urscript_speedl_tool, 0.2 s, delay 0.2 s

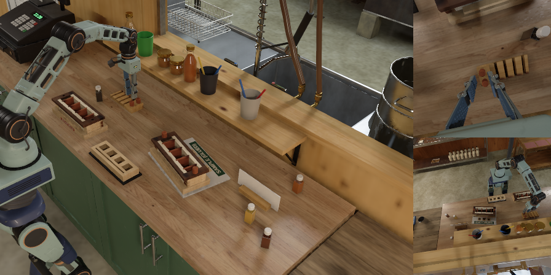R -304 1089 1727, 0 100 -1, -69 0 73, 33. Base. Camera 2103, 3 61 79, 100 -4 0

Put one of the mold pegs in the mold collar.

speedl(in_tool([-0.002, 0.002, 0.025, 0.00, 0.00, 0.00]), a=5)
rq_move(194)
set_base([0.000, 0.000, 0.00])
